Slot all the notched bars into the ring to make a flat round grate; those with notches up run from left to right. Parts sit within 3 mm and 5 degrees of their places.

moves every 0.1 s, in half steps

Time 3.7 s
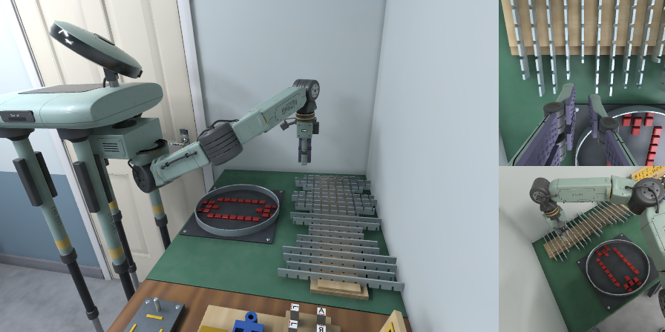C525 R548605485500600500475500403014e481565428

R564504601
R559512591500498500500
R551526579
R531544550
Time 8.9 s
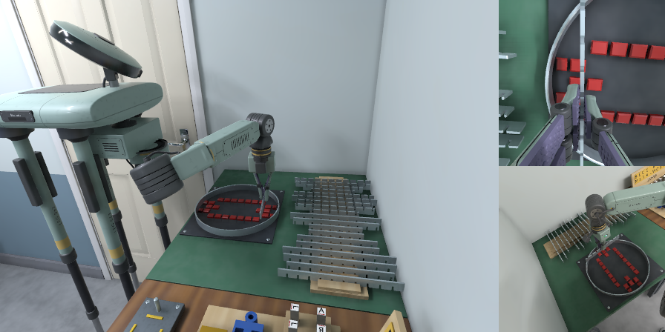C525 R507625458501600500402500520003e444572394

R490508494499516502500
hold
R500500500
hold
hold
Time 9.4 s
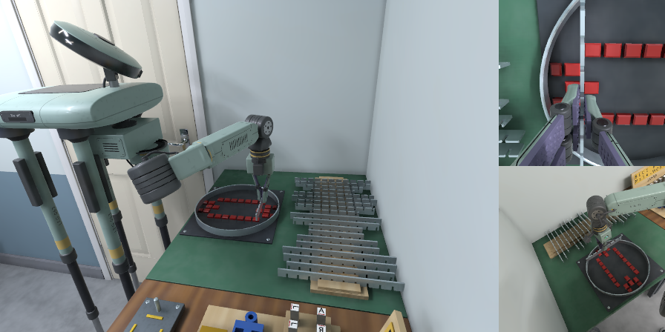C525 R506626458500600500403500524003e443572393

hold
R501508498501502498500
R500518497
R498522499
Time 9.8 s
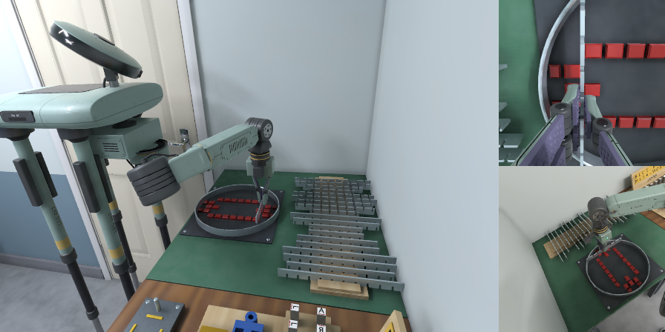C525 R506629457501600500403500525003e442573393

R500522500
R500524500
R500524500
R500520500
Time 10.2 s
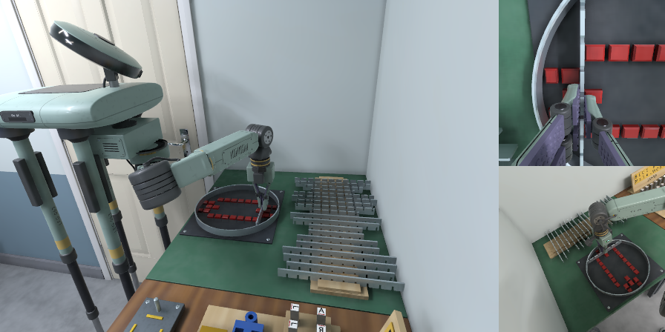C525 R506634457501600500403500525004e443575392

R500516500500500500510
R500510500500502500506
hold
R500500500500500500500
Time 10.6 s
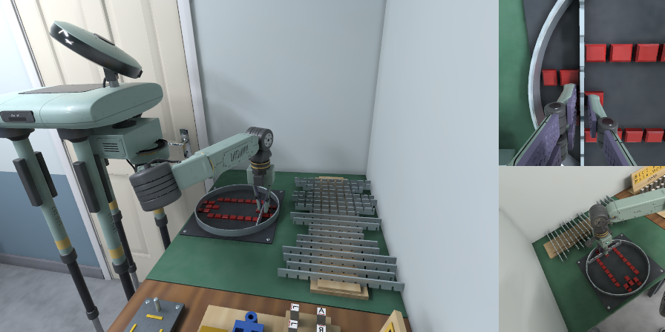C525 R506635457501600500403500525012e443576392

hold
hold
R500478500500496500500
R503456503500488500500
R517448517500470500500
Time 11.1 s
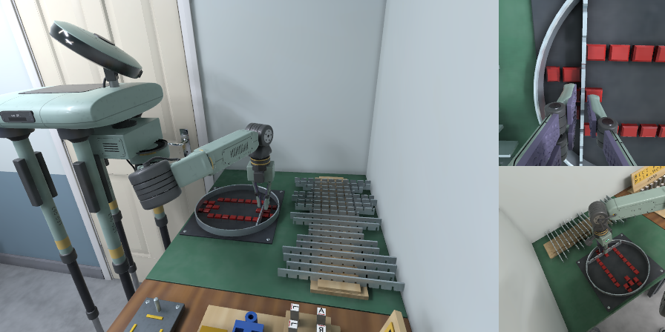C525 R506631457501600500402501521012e443575392

R536454535500454500503
R551472551499446502503
R559490560499444502503
R562500563500446500500
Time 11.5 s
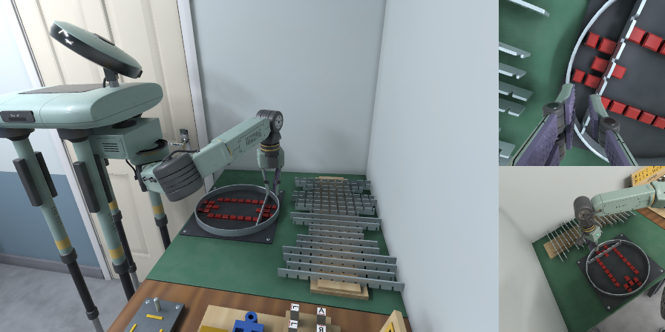C525 R516624467500600500401500484015e458575400

R562500563501446498500
R564502564501446498500
R564502564500446500500
R564502564500446500500
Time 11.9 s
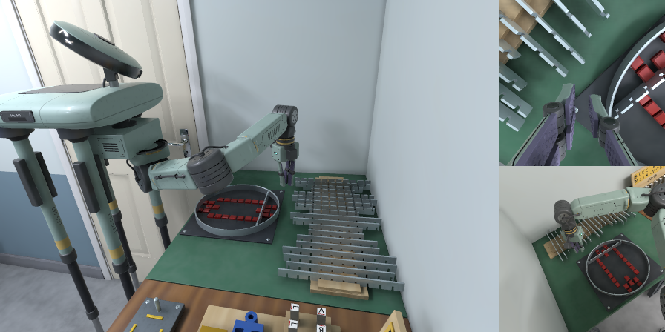C525 R530624481499600500416499446015e474578412

R563502561501446498500
R565502563501446498500
R562502563500446497500
R555504556500446497500
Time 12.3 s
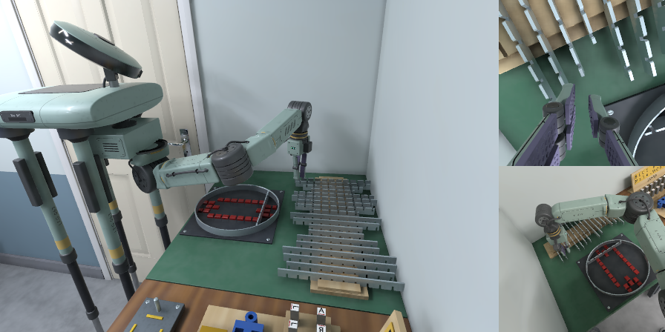C525 R544625494499600500444499417015e487581427

R545502546501446498500
R532504530501456498500
R521506518500470497500
R511506509500484497500
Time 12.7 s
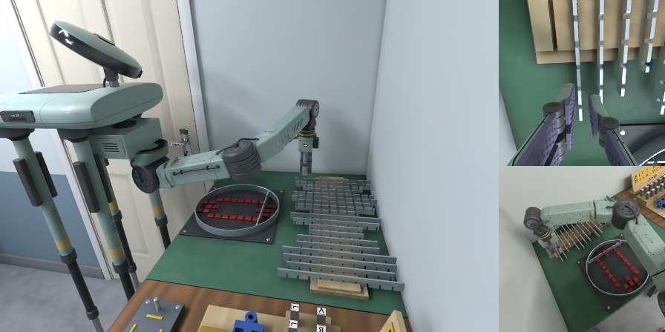C525 R551626501499600500473500404015e492583436

hold
hold
R501498498
hold
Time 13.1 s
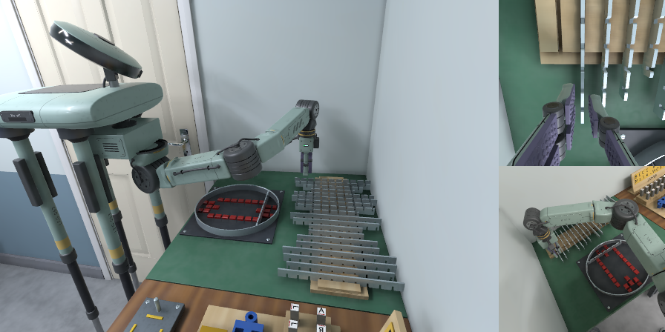C525 R552626502500600500476500403015e492583436

R504500498
R524502494
R549502489
R574504484
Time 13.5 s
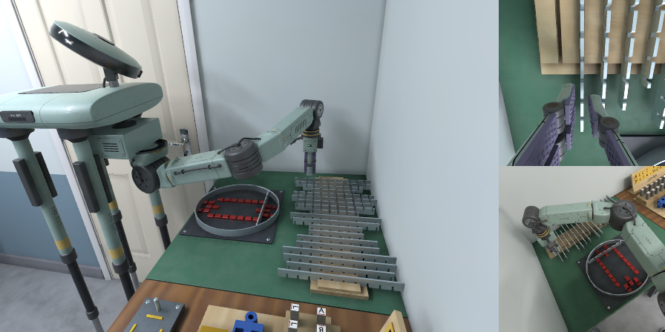C525 R557626500500600500476500403015e494583439

R589506481
R585512480501500498500
R568520484
R542528491
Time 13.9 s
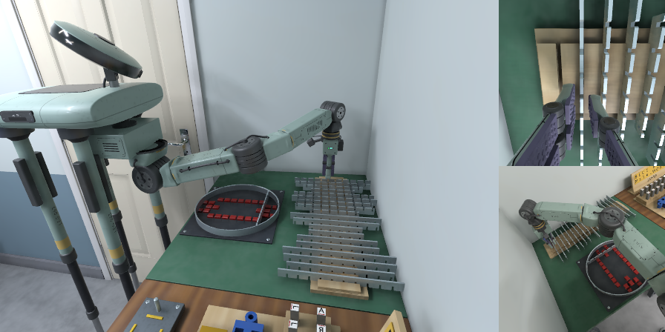C525 R573628496499600501476501403015e498585451

R518530497
R506522500
R501510498
hold
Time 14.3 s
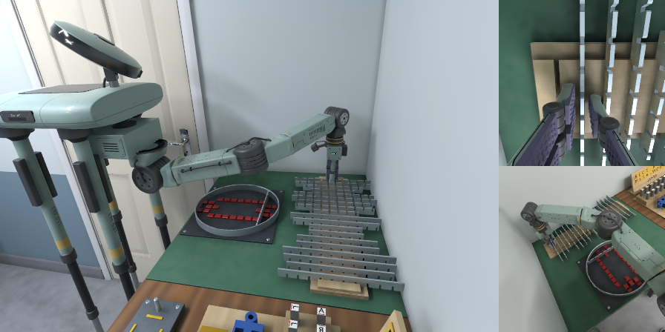C525 R576633496500600501476501403015e499587452

hold
hold
R500502500500498500485
hold
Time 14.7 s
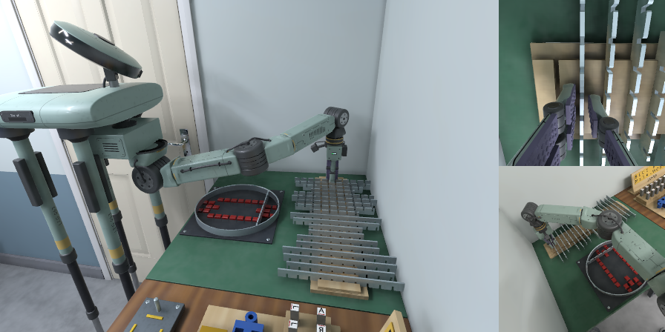C525 R576633495500600501476501403012e499588452

R500502500500500500500
hold
hold
hold
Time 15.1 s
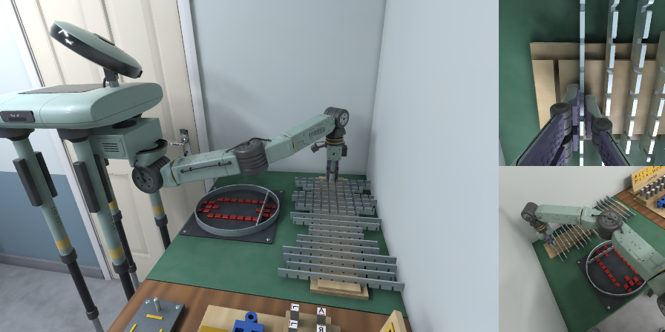C525 R576633495500600501476501403004e499588452

hold
hold
R500482500
R497464500
R491452498500506500500
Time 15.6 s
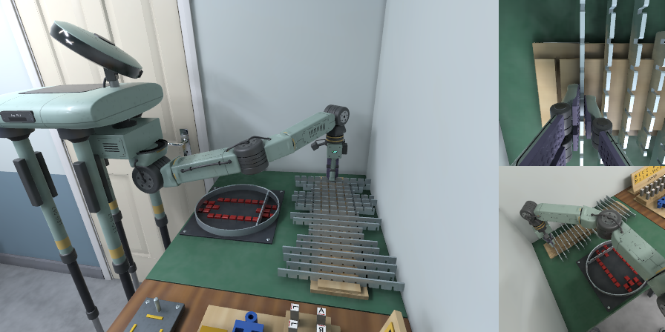C525 R576630496500600501476501403004e498586453

R478452492500514500500
R450466479500528500500
R418482467500540500500
R399494459502546501500
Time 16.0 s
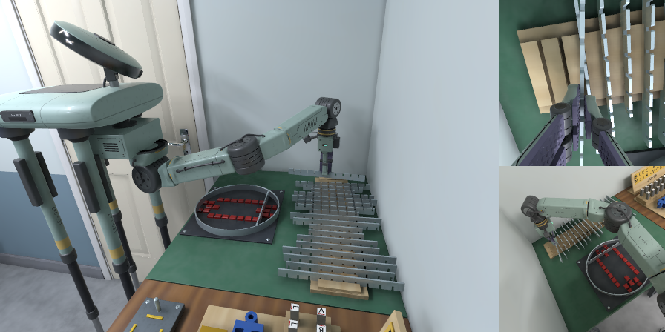C525 R566623492501600500458501409004e493582440

R393498457500548503500
R391500458500548503500
R391500458500548503500
R390500457500548503500
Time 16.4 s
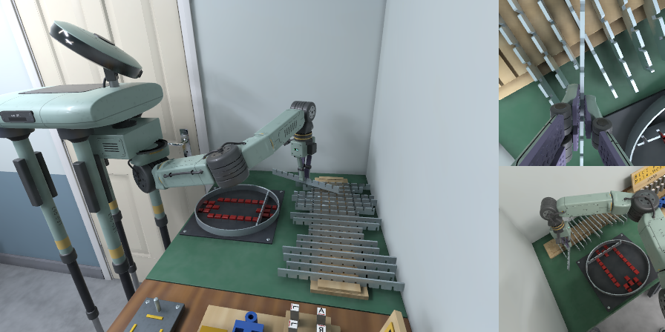C525 R543623483501600500429501430004e481579419

R387500457500548503500
R389500459500548503500
R391500458500548503500
R391500458500548503500
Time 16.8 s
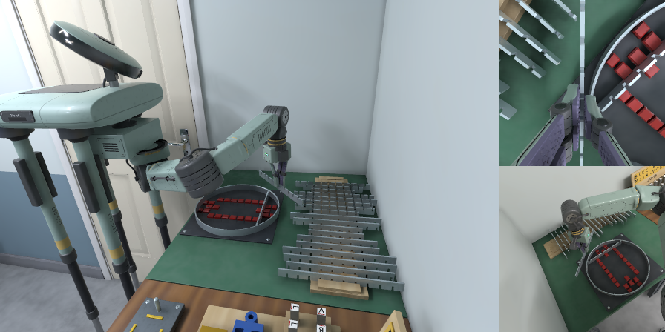C525 R519624474501600500409501460004e464576403

R390500457502548501500
R399500459502548501500
R407500464500548503500
R421500470500548503500
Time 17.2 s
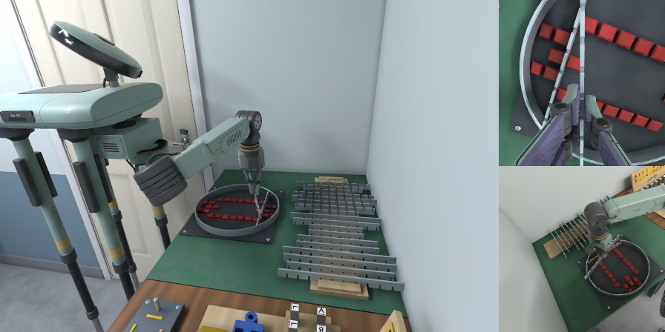C525 R496624466501600500400501495004e443574393

R438502477500546503500
R459508484500538503500
R476512491500528500500
R490508497500514500500
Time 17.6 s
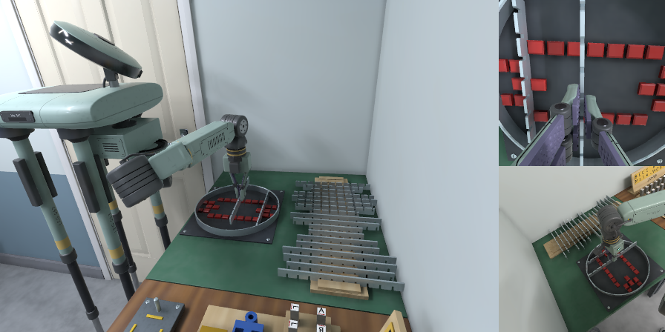C525 R486626462501600500403501523004e432571390

hold
R500498500
hold
R500500500
R500508500
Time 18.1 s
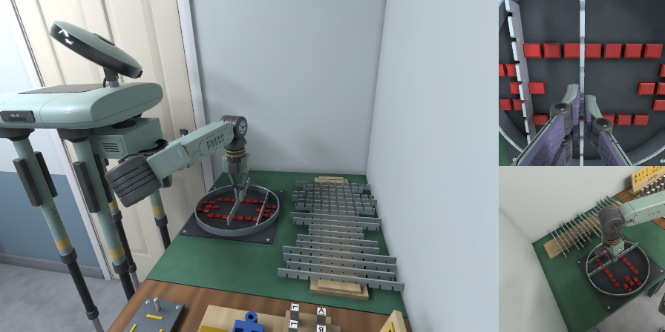C525 R486626462500600500403500525004e432571390

R500516500503500500500
R500522500
R500524500
R500522500
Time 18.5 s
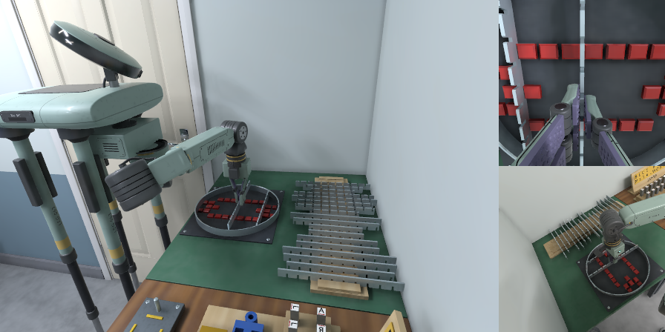C525 R486630462500600501403500525004e432574389

R500522500
R500520500
R500516500500500500510
R500508500500500500506
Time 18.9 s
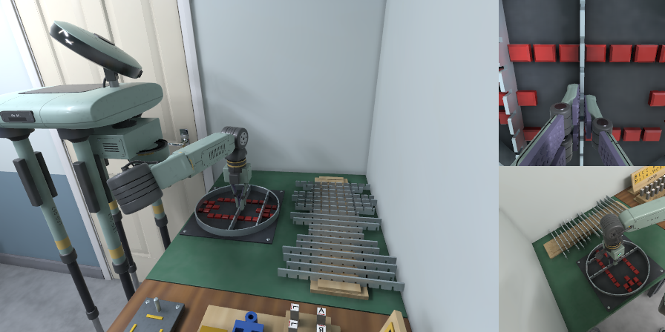C525 R486635462500600501403500525005e433575389

hold
hold
hold
hold
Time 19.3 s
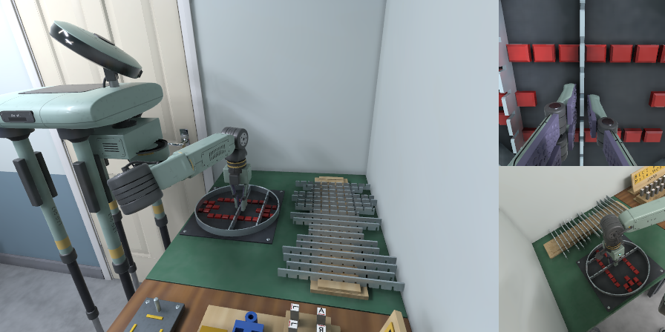C525 R486635462500600501403500525012e433576389

hold
hold
hold
hold
hold
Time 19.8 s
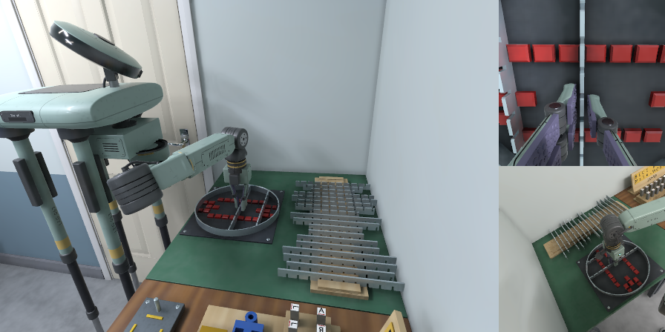C525 R486635462500600501403500525012e433576389

R500478500500494500500
R503458503500488500500
R525450513500472500500
R551454527500454500503
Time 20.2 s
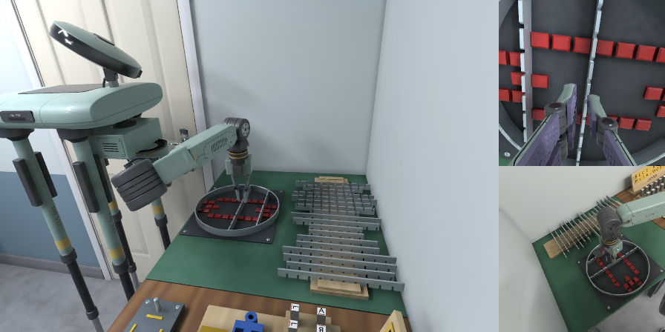C525 R490627464500600501400500510012e435574390

R574472539499446502503
R589490546500444500503
R595502549500446500500
R595502549500446500500
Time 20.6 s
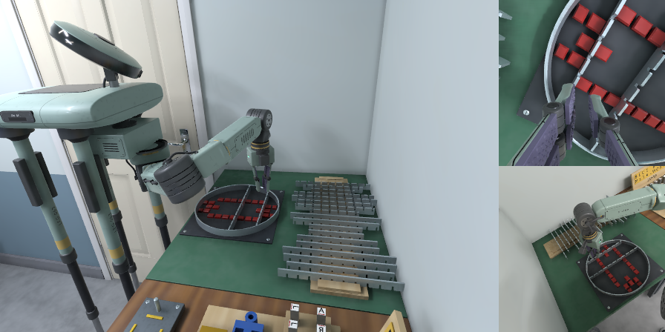C525 R509624473499600501405499469015e456576398

R594502550500446497500
R597504550500444497500
R595504549500446497500
R594504547500446497500
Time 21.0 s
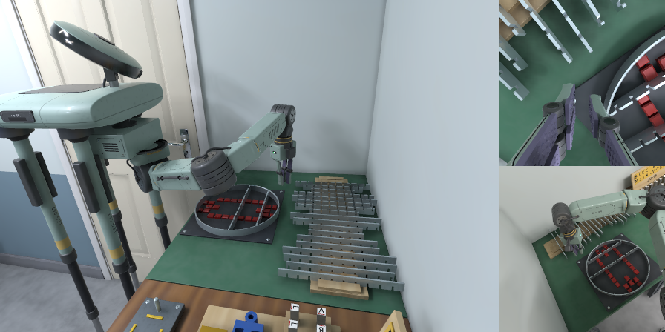C525 R529625484499600500425499434015e474579411

R590502545500446497500
R586502544501446498500
R573504538501446498500
R559504529500446497500
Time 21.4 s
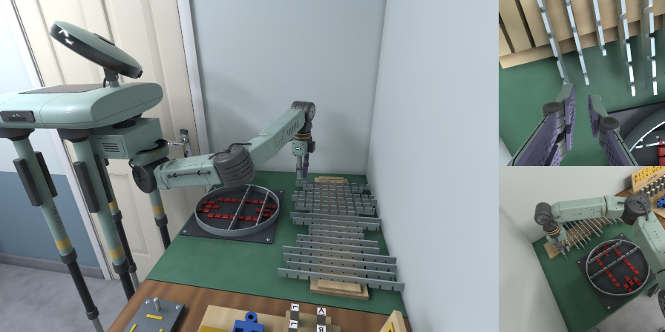C525 R546625492498600501458500409015e487582426

R543506520500456497500
R528508513500468497500
R513506506500484497500
hold
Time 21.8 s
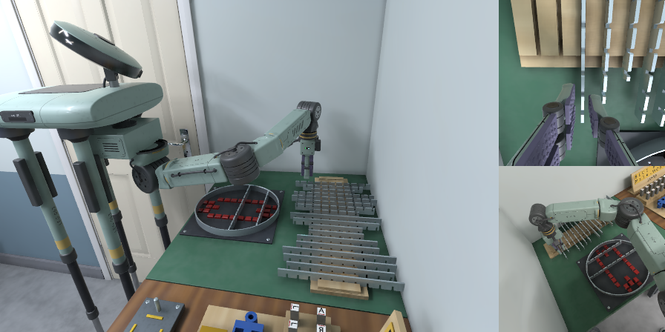C525 R551626495499600500477500403015e490584431

hold
hold
hold
R524502494
R550502487
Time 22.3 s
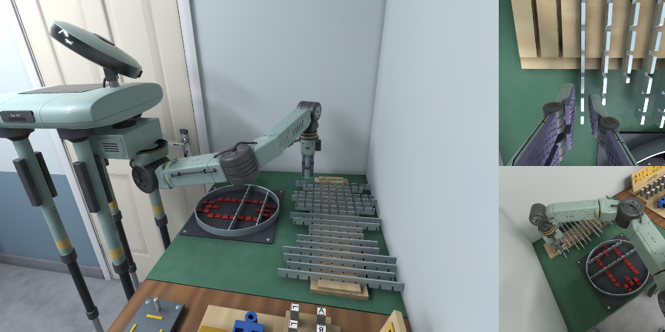C525 R553626494500600500476500403015e491584432

R572506482
R584508481
R581514482
R565520484
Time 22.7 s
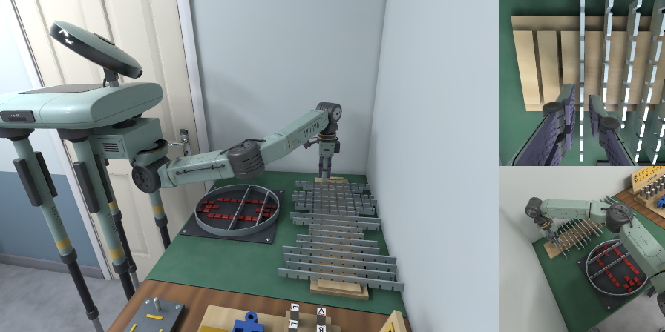C525 R569628490499600500476500403015e495585443

R540526489
R517528496
R503522500
R500512500
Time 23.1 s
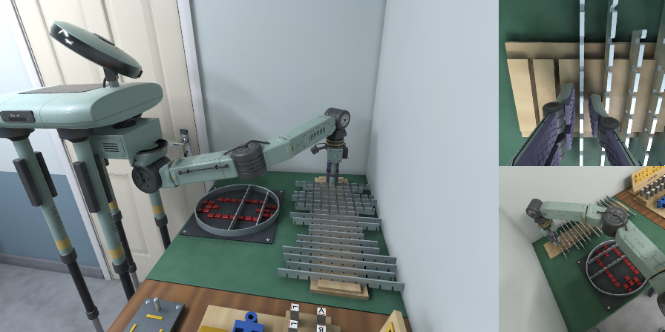C525 R575633489500600500476500403015e497588446

hold
hold
R500500500501500498485
hold
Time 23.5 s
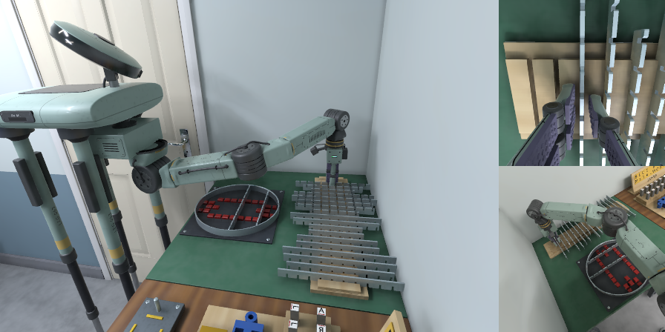C525 R575634489500600500476500403015e497588445

hold
hold
hold
hold
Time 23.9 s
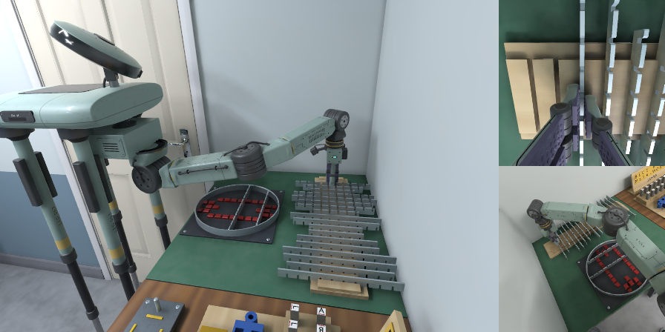C525 R575634489501600501476501403004e497588445

hold
hold
R500484500
R498466499500502500500
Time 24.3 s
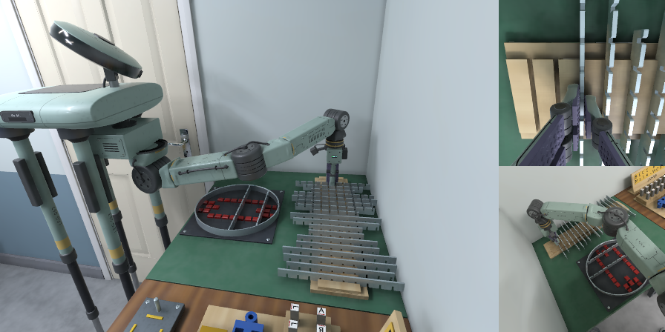C525 R575633489500600501476501403004e497588445

R490454497500508500500
R475452492499516502500
R444466479500530500500
R415482468500546500500
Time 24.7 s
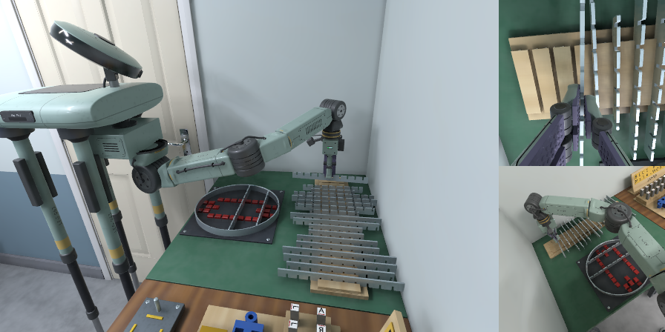C525 R569624487501600500464500407004e494583440

R396494459502552501500
R387498460500554503500
R384500460500554503500
R383500459500556503500
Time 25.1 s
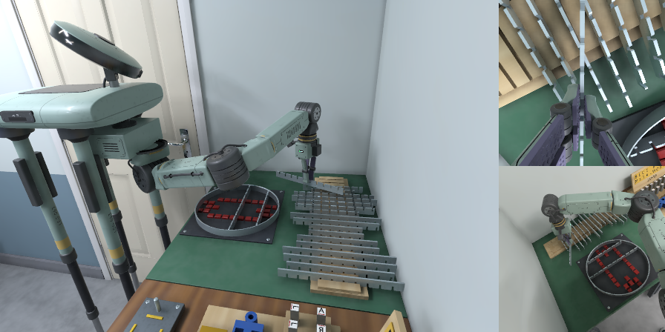C525 R545623479502600500431501428004e481581418

R384500457500554503500
R386500459500554503500
R386500459500554503500
R384500457500556503500
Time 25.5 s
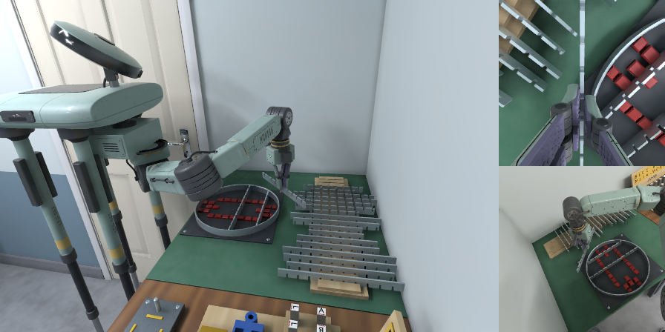C525 R521624470501600499408501461004e463578402

R392500461502554501500
R403502466502554501500
R415502470500554503500
R433502477500552503500
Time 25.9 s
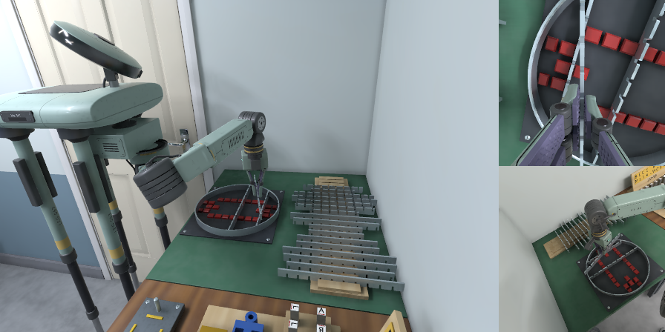C525 R499624463501600500400501500004e444575393

R453506484502544501500
R474510491502530501500
R490508497502516501500
hold
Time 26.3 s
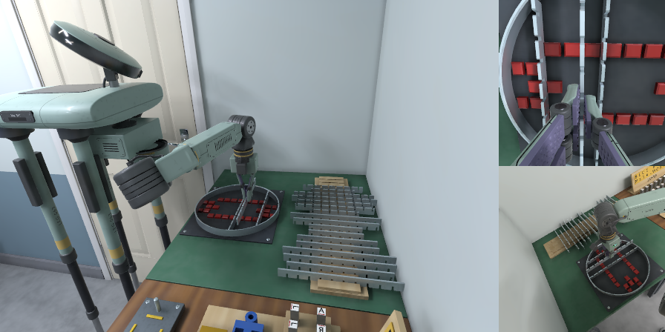C525 R493626461500600500403500524004e436573391

hold
hold
R500508497499500502500
R500518497
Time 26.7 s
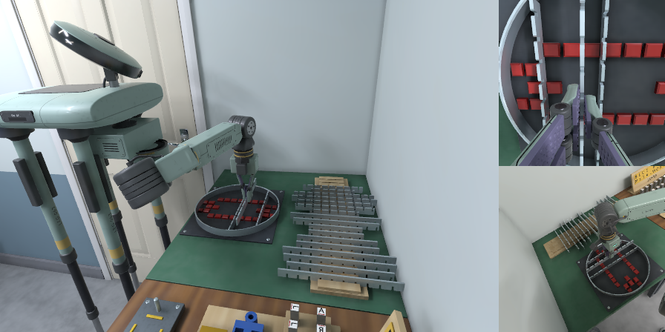C525 R493626461500600500403500525004e436573391

R501524498
R500524500
R500524500
R500522500
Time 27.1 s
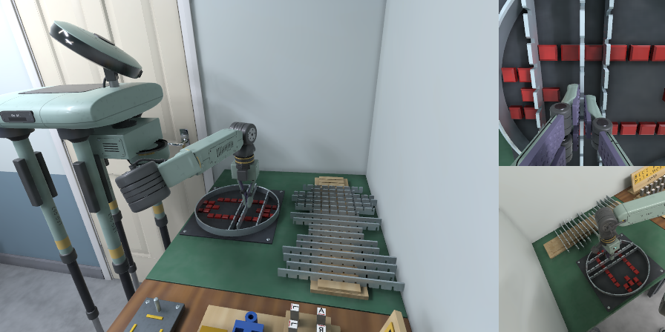C525 R493632460499600500403500525004e437575390

R500518500
R500516500500500500510
R500508500500500500506
hold
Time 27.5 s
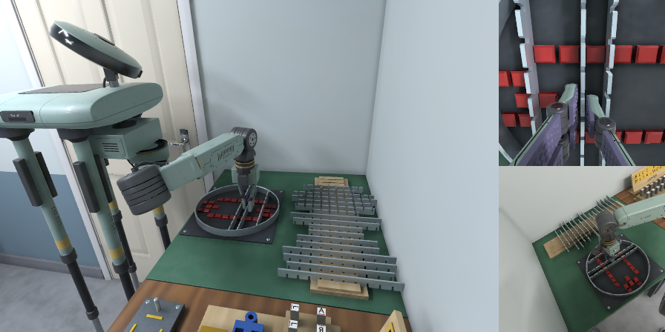C525 R493635460499600500403499525012e437577390

hold
hold
hold
hold
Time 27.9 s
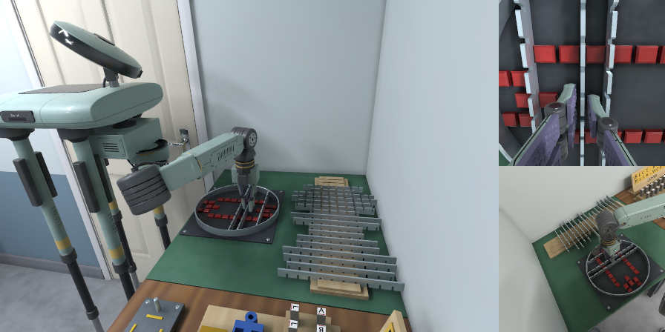C525 R493635460499600500403499525012e437577390

hold
R500480500500496500500
R503458503500488500500
R525448511500470500500
